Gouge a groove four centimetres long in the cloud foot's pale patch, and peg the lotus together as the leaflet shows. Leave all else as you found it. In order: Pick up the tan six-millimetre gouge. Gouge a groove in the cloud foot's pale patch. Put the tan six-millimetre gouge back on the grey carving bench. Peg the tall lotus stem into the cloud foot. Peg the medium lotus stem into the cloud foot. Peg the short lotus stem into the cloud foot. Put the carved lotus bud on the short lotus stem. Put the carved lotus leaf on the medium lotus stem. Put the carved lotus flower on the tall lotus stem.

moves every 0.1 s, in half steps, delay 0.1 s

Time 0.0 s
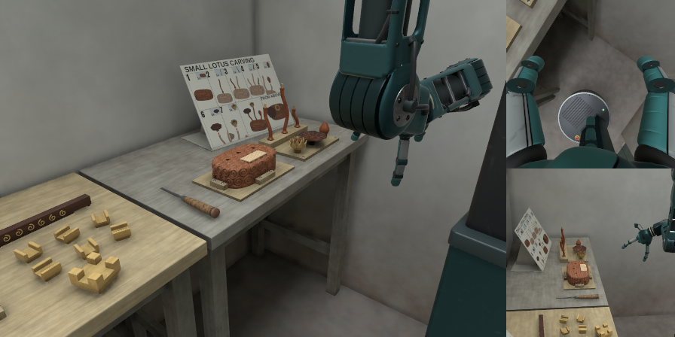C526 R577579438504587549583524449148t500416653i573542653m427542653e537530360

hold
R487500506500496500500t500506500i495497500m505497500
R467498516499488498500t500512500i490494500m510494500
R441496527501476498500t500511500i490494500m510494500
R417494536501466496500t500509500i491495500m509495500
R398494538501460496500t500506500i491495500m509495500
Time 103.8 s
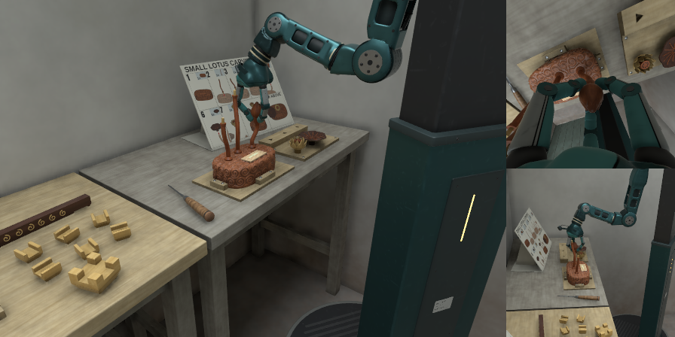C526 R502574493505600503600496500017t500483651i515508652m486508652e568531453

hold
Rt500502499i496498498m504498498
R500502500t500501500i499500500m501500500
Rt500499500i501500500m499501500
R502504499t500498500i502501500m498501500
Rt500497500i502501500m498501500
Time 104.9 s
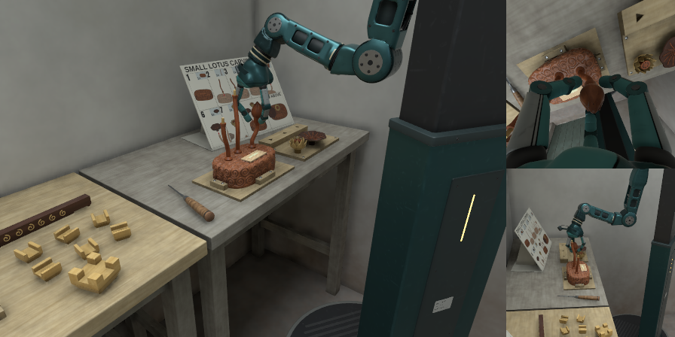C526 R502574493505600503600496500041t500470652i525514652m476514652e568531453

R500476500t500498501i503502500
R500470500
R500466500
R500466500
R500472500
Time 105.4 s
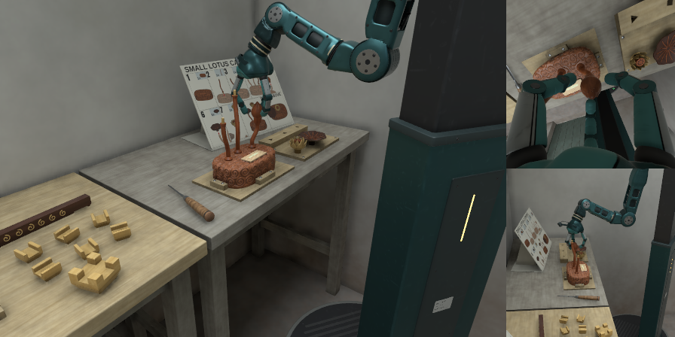C526 R502566493504600503600496500051t500466653i529517652m471517652e567531454

R500478500
R500488500
hold
hold
R516504512500506500500t500497500i502501500m497501500
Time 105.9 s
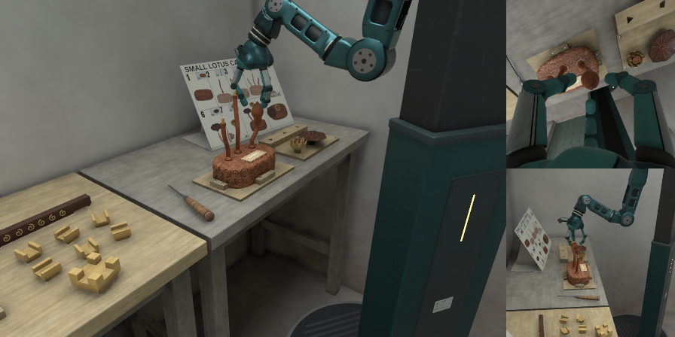C526 R502563493504600503600496500051t500466653i529517652m471517652e566530455

R532510526500512500500t500492500i507504500m493504500
R551524541499520502500t500486500i512507500m488507500
R567536553499526504500t500483500i515509500m485509500
R578546561502528506500t500482500i516509500m484509500
R583552564504530505500t500482500i517510500m483510500
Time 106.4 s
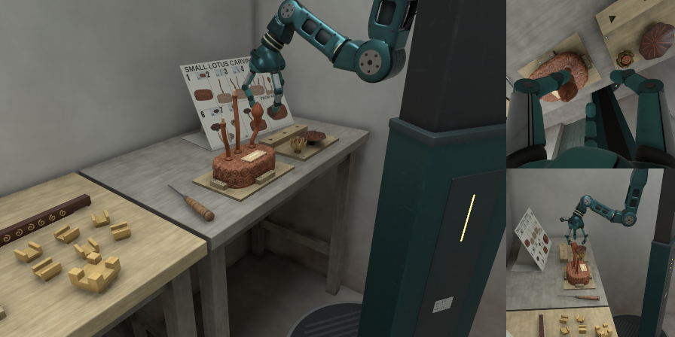C526 R514569503502600502598498483081t500450653i542524653m458524652e573531452

R582556562506530505500t500483500i516509500m484509500
R580558562506530505500
R578560563506532505500
R576562561503532503500
R568560555500528500500
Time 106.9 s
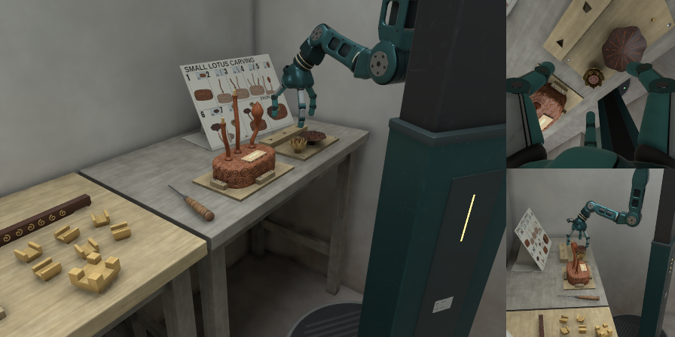C526 R536585520498600505589504455122t500431653i560534653m440534653e577532449

R557554546497522497500
R539542533495514497500
R525526522493508498500
R511514509
R502504501499502498500
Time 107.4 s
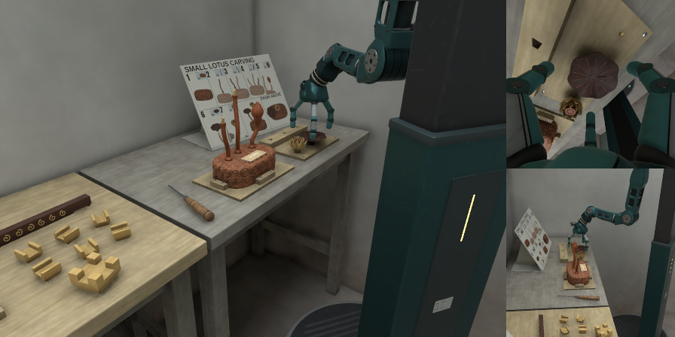C526 R548596530499600500581500441122t500431653i560535653m440535652e575531456

hold
hold
hold
hold
hold
R501512502t500506500i496498500m504497500
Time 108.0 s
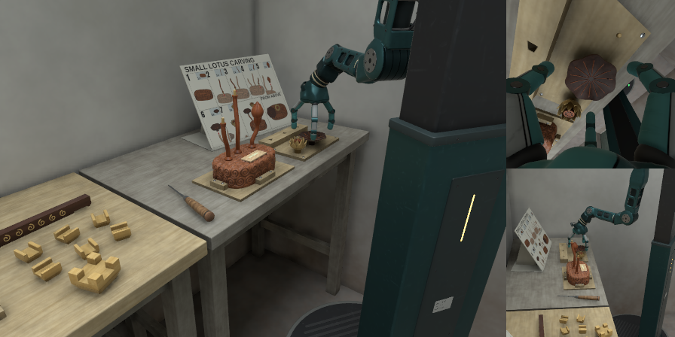C526 R548596530500600500581500441122t500431653i560535653m440535652e575531455

R501526502
R501534502
R501538502i496498500m504497500
R501532502i496498500m504497500
R500522500i496498500m504497500
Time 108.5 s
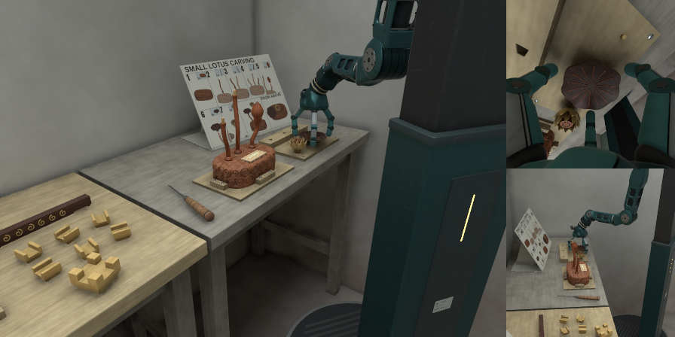C526 R548604530500600500581500441111t500436653i555532653m445532652e575531457

Rt500502500i496498500m505497500
Rt500503500i496498500m505497500
R500500500t500504500i496498500
Rt500504500i496498500m505497500
Rt500504500i496498500m504497500
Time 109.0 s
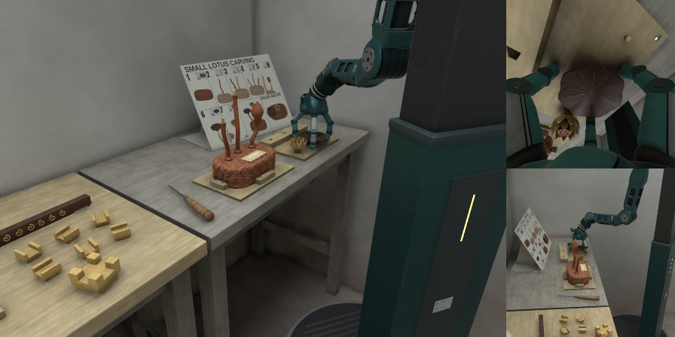C526 R548606530500600500581500441099t500440653i550529653m452528652e575531458

Rt500503500i496498500m504497500
Rt500503500i496498500m504497500
Rt500503500i496498500m504497500
Rt500503500i496498500m504497500
Rt500504500i496498500m504498500
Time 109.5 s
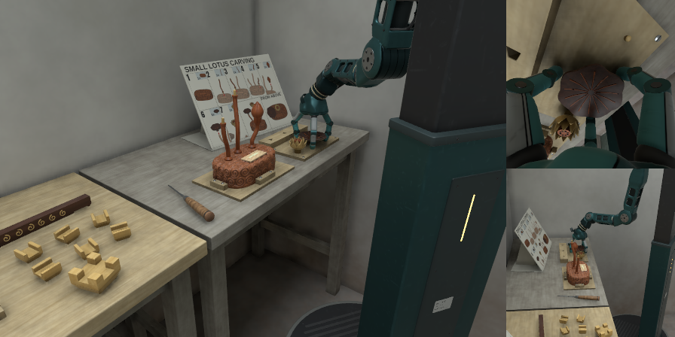C526 R548606530500600500581500441087t500445653i545526653m458524652e575531458

Rt500504500i496498500m504498500
Rt500504500i496497500m504498500
Rt500505500i496497500m504498500
Rt500505500i496497500m504498500
Rt500505500i496497500m504498500
